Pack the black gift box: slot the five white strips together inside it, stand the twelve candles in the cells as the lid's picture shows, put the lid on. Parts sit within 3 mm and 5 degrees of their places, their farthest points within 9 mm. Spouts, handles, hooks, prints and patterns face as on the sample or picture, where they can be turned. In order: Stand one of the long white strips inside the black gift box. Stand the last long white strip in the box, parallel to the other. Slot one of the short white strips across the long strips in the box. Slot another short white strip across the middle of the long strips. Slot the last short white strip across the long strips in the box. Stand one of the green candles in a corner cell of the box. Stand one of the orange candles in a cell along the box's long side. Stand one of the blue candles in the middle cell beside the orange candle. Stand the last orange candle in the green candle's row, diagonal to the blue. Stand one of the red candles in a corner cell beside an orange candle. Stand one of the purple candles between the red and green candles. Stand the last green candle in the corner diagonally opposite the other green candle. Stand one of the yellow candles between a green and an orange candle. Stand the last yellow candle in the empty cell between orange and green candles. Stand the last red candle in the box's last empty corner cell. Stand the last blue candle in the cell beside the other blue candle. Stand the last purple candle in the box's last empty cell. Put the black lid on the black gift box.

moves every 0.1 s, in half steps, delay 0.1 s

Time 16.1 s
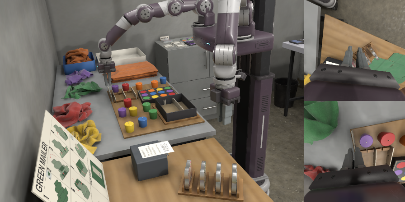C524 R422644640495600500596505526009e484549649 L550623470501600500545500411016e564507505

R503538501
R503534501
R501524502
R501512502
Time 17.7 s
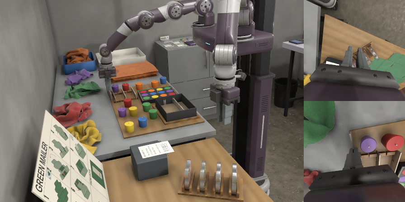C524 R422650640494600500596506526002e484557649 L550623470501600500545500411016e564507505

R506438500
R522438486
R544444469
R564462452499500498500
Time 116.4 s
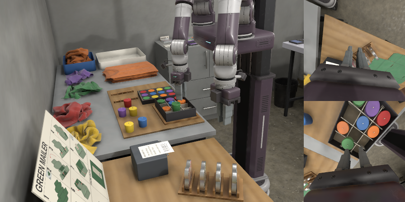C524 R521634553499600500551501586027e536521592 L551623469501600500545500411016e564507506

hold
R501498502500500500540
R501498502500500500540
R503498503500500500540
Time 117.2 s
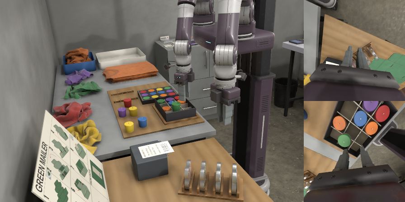C524 R523635553500600500550500586040e538521592 L551623469501600500545500411016e564507506

R501498504500500500500
hold
R501498502
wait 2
R482492504
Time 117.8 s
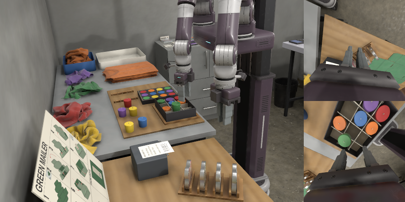C524 R523635553500600500550500586050e538521592 L551623469501600500545500411016e564507506

R463486505
R455482503500498500500
R453484504500496500500
R459500504
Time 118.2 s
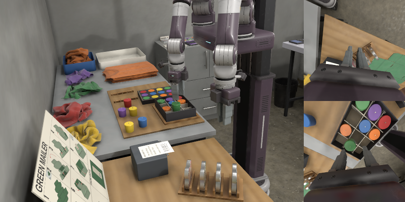C524 R515632553500600500550500587050e534520593 L550623469501600500545500411016e564507506

R472520506501502502500
R486530503
R496532501
R501524502
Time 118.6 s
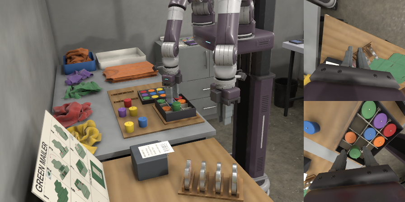C524 R510637554500600500550500587050e530525593 L551623469501600500545500411016e564507506

R501516502
R501508502
hold
hold
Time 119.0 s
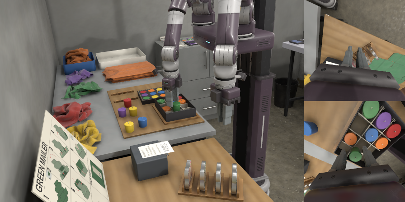C524 R510641554499600500550500587050e529528593 L551623469501600500545500411016e564507506

R503498503500500500460
R503498503500500500460
R501498504500500500460
R501498502500500500490
R501494502500500500490
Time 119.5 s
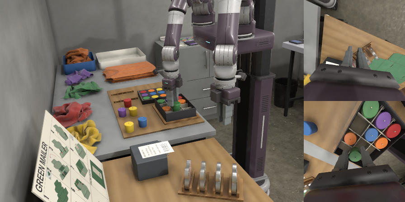C524 R510641554500600500550500587039e529528593 L551623469501600500545500411016e564507506

R501478502500502500490
R505464502
R520468503
R537478502
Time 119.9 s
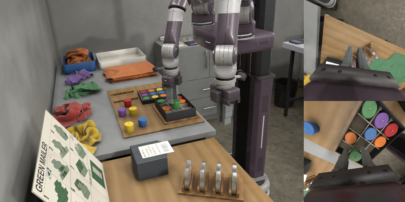C524 R510637554500600500551500586039e530525593 L550623469501600500545500411016e564507506

R549488500
R553496500
R544502499
R534508501
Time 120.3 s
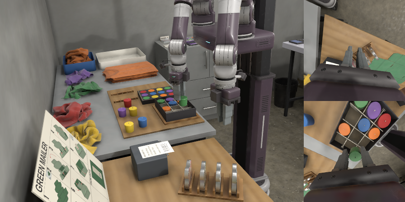C524 R519634553499600500551500586039e536521592 L551623469501600500545500411016e564507506

R522506503500498500500
hold
hold
hold
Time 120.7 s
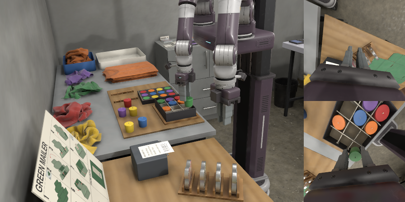C524 R524635553499600500550500587039e538521591 L550623469501600500545500411016e564507506

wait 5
R501512502
R501526502
R501534502497500499500
R501534502
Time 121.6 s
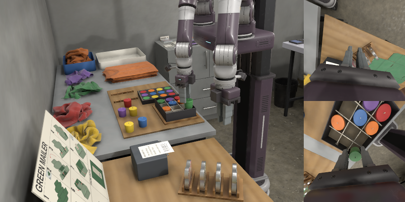C524 R524638553499600501550500587039e538524591 L551623469501600500545500411016e564507506

R501532502
R503528501
R503522503
R501514504
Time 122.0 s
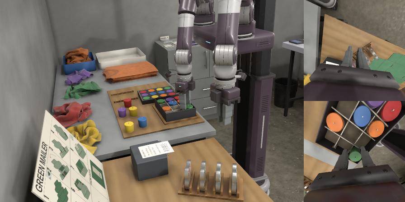C524 R524646553500600500550500587039e537530589 L550623469501600500545500411016e564507506

R501506502
R501500502
hold
hold
R501498502500500500510
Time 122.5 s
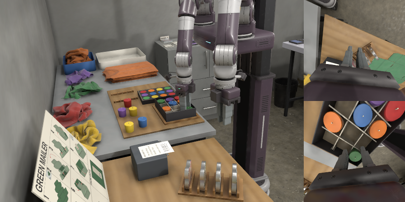C524 R524648553500600499550500587039e537532589 L551623469501600500545500411016e564507506

R501498502500500500503
hold
hold
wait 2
R501478504 L501498504500500500540
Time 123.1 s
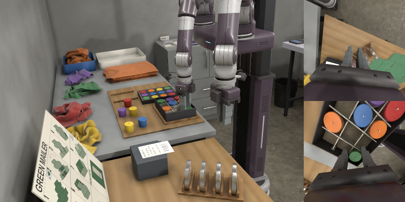C524 R524648553500600500550500587042e537532589 L551623469501600500545500411016e564507506

R501456508501502502500
R496448529501508502500
R490448555500514500500 L498498505
R480460581500524500500 L480500516
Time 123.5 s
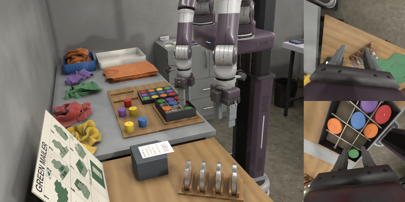C524 R523639557499600499553501585042e537525591 L550623470501600501545500411056e563507506

R475476598502532499500 L456502531501500502500
R474486605502540499500 L432506548
R473488607500544500500 L418510557
R474490607500548500500 L413510559
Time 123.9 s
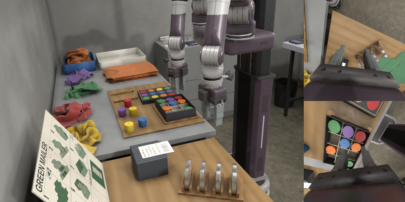C524 R518634578499600499573501568042e532513600 L539625477500600501546501411056e557508509

R476488606502552499500 L411508559
R475488609502556499500 L410510562
R474490607502558499500 L410510562
R475490609503558501500 L408510563
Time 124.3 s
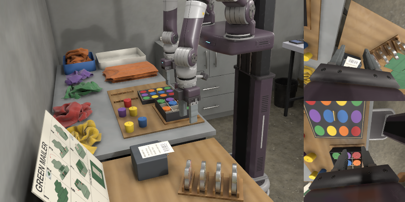C524 R512632600500600499594500535042e523507611 L520628490501600501546500411056e544510516

R475488609503560501500 L409510560
R474488607500562500500e475488583 L409510560e469514520
R474488605500562500500e484492591 L410508562e473512518
R474488607502562499500 L410508562e448530544
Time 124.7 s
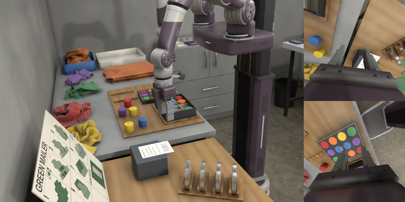C524 R507630623499600499600501490042e515503626 L500630502501600501545501411056e532514525

R475488609502562499500e483496553 L408510563e451538547
R474490605500558500500e478492588 L409512560e475524526
R472488606500558500500 L409514560
R474486605500556500500 L413522559
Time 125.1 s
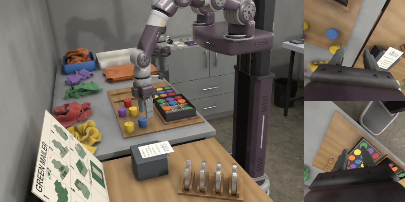C524 R501627646499600500585501448042e510501645 L480633515501600501545500411056e521521534

R476488606499554498500 L420532554
R474486605500550500500 L438536539
R472488606500546500500 L461536527
R476488606500542500500e518504574 L481522513e496532506
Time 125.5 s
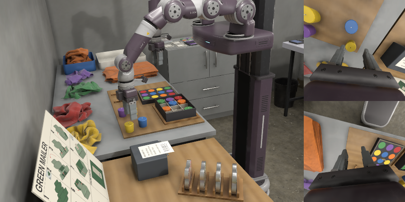C524 R495625668500600499559500419042e509499665 L464640525502600501545500411056e513536543

R477488604503536501500
R482490585503526501500
R488494562502518499500
R493496534502510499500
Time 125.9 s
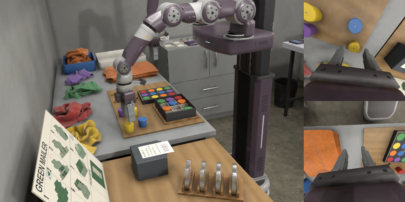C524 R490623688499600499539499408042e512499679 L463642526501600501545500411056e512540544

hold
hold
hold
R503498501
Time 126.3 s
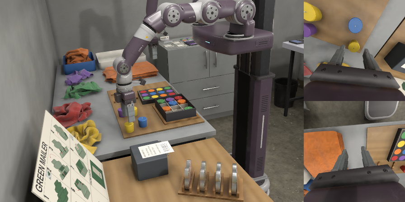C524 R490623690500600500536500407042e512500682 L463642526501600501545500411056e512540544

hold
hold
hold
R501498497
R503498497 L503500497
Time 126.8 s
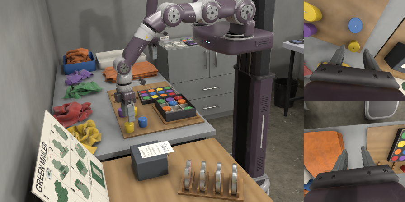C524 R490623691500600500536500407042e512500682 L463642526501600501545500411056e512540544

hold
hold
hold
L500514500
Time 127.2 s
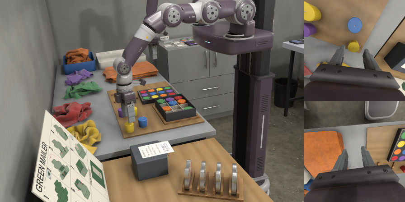C524 R490623690500600500536500407042e512500681 L463642526501600501545500411056e512540543

L500530500
L500532500
L502524499
L503512501
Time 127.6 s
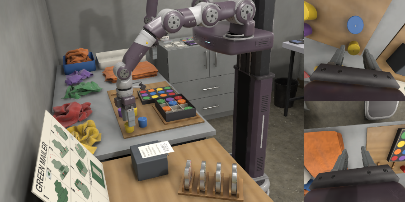C524 R490623690500600500536500407042e512500681 L462648526501600501545500411056e512546543

hold
L502498499
hold
L502498499500500500460
L502498499500500500460
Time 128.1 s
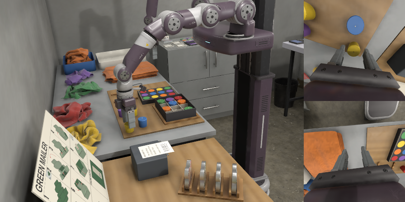C524 R490623690500600500536500407042e512500681 L462649526501600501545500411056e512547543

L503498501500500500460
L504498501500500500490
L502496499500500500490
L502478499500500500490
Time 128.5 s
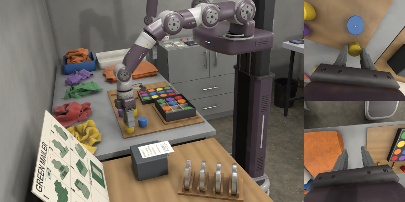C524 R490623690500600500536500407042e512500681 L462649526501600501545500411039e512547544

L505456502
R502498499 L512436510500502500500
L525428523500506500500
L547446547500508500500
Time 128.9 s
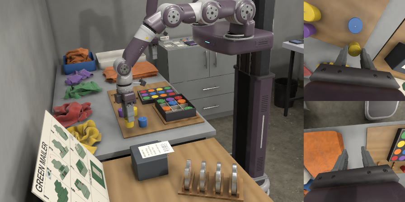C524 R490623690500600500536500407042e512500681 L463641526500600500545500411039e512538544

L567470568499510498500
L577486579501510497500
L578496582501512497500
L578500581502512499500
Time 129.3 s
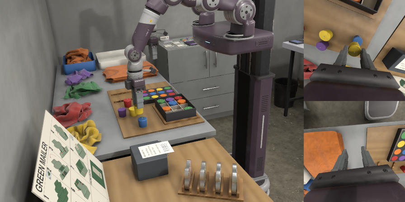C524 R490623690500600500536500407042e512500681 L475633540500600500539500408039e515519551

L577502579502512499500
L577504579501510497500
L574506578501510497500
L561510565
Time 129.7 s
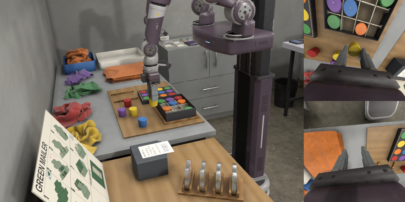C524 R490623690500600500536500407042e512500681 L492634557500600499531499405039e517511561

L546512545502504499500
L527508522
L511502507
hold
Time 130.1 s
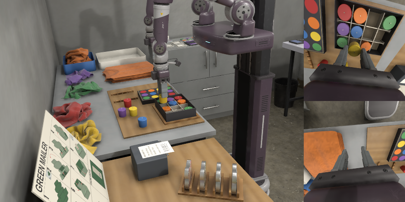C524 R490623690500600500536500407042e512500681 L502636567501600500527500404039e517510568

hold
hold
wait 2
L499514498
L497530497
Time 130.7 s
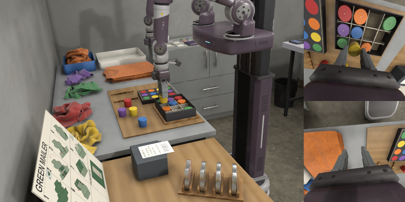C524 R490623690500600500536500407042e512500681 L502636567501600500527500404039e517510568

L499538498
L501536497
L502528499
L502518499
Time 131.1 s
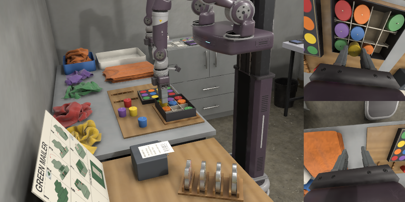C524 R490623690500600500536500407042e512500681 L501644567501600500527500404039e514518568

L502508499
hold
hold
L504498499500500500510
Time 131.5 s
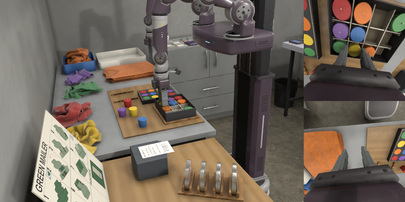C524 R490623690500600500536500407042e512500681 L501646567501600500527500404039e513520568

L504498499500500500507
L502498499
hold
hold
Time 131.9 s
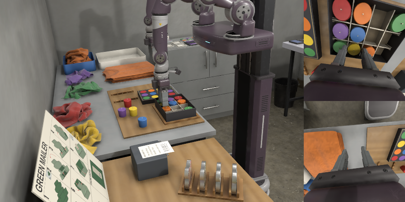C524 R490623690500600500536500407042e512500681 L501646567501600500527500404046e513520568

hold
L502480499
L497462499
L467466497
L436480493
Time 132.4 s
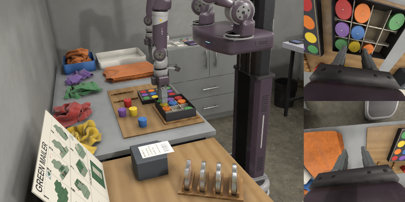C524 R490623690500600500536500407042e512500681 L500641567501600500527500404046e515516568

L412490491
L400496489
L400500489
L406504491
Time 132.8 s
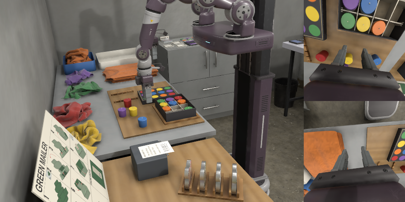C524 R490623690500600500536500407042e512500681 L480640565502600500527500404046e513520567

L425508493
L447510495
L471506497
hold
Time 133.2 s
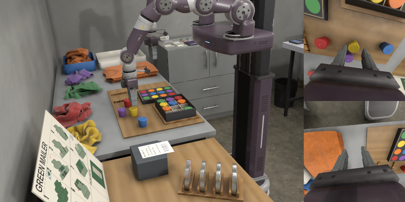C524 R490623690500600500536500407042e512500681 L465642564502600500527500404046e509531566

hold
hold
hold
hold
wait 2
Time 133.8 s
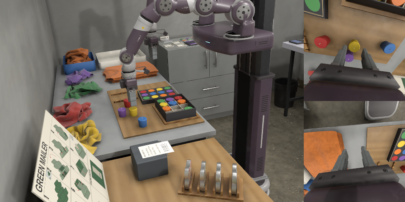C524 R490623690500600500536500407042e512500681 L464642564501600500527500404046e509532567

hold
L502516499501500502510
L500532500
L501532497
L502524499
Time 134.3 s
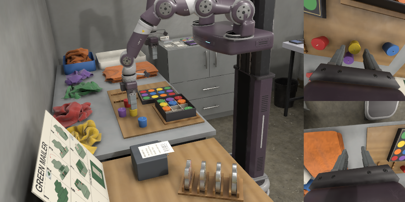C524 R490623690500600500536500407042e512500681 L464647564501600500527500404056e509535566

L502512499
hold
hold
L502498499500500500460
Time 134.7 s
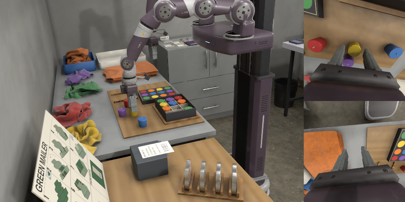C524 R490623690500600500536500407042e512500681 L464649564501600500527500404056e508538566

L502498499500500500460
L502498499500500500460
L502498499500500500490
L504496499500500500490
L504478499500500500490
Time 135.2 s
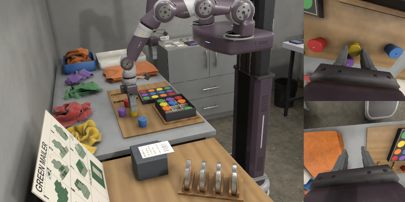C524 R490623690500600500536500407042e512500681 L464649564501600500527500404039e508538567

L504456499
L512438498
L527430497
L556444497
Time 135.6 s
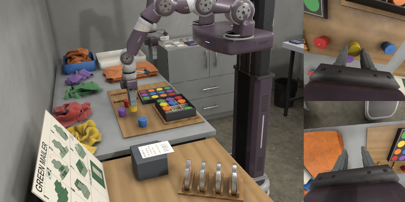C524 R490623690500600500536500407042e512500681 L465641564500600500527500404039e509530567

L586466497
L600484496
L604494495
L604500495
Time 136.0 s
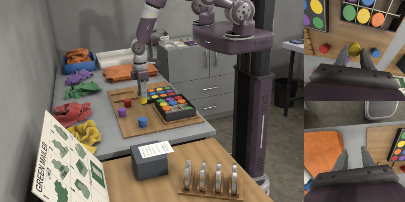C524 R490623690500600500536500407042e512500681 L480633564500600500527500404039e515515566

L604500495
L604502495
L605502497
L602504495
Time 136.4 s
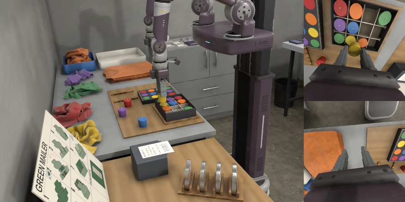C524 R490623690500600500536500407042e512500681 L503633563500600500527500404039e520508564

L596506495
L580510497
L556510497
L531506497
